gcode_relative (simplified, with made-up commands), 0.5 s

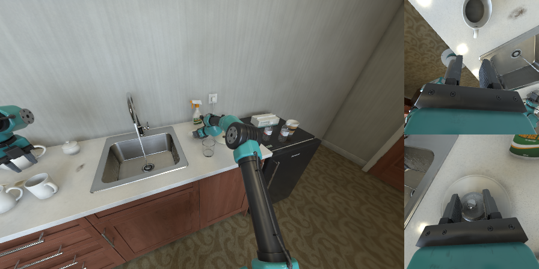R 906 -283 949, 75 43 -50, 50 -86 0, 44. L 625 482 1140, 7 4 -100, 77 -64 3, 36. Camera 54 -29 1521, 79 -27 -55, -33 -94 0

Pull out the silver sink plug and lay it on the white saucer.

T1 G91 G1 X-26.9 Y3.0 Z53.0
